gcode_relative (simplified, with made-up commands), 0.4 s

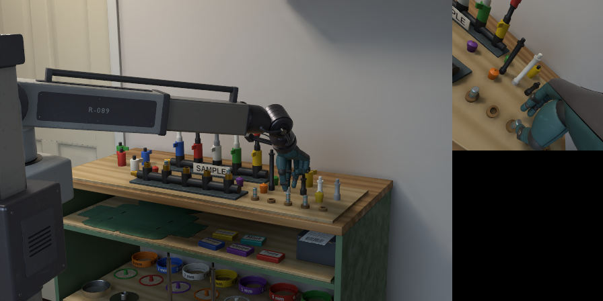R 623 -478 909, 0 0 -100, 99 -17 0, 23, tips 15 29 122, 24 66 123, 6 67 123, -9 31 79, -19 32 71. Base. Camera -946 -863 1384, 92 33 -23, 34 -94 -1

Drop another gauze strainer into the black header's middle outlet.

G91 G1 X-1.7 Y1.0 Z-19.4 A0.0 B0.0 C0.0 S10.4
M100 (thumb) -0.2 4.8 0.0
M100 (index) 0.0 -7.8 -0.8
M100 (middle) 0.0 -5.7 0.0
